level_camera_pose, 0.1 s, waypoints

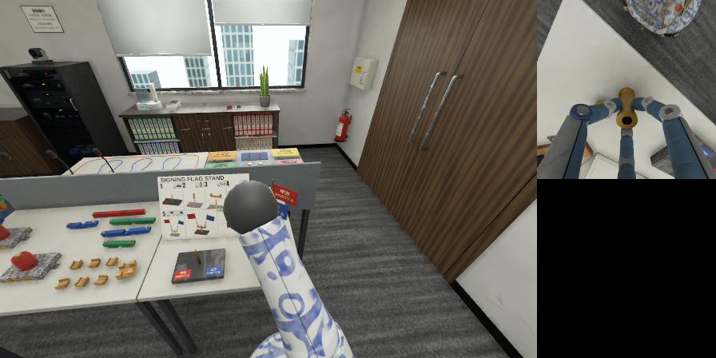R -17 747 478, 0 100 0, -96 0 -27, 15, tips 0 -16 147, 14 9 147, -12 8 146. Base. Camera 797, 0 58 82, 100 0 0
R496687370500600500404500473015t500500500i500500500m500500500 B500500500

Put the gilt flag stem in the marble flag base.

R491677370501600500402501482000t500509496i489493494m509494495
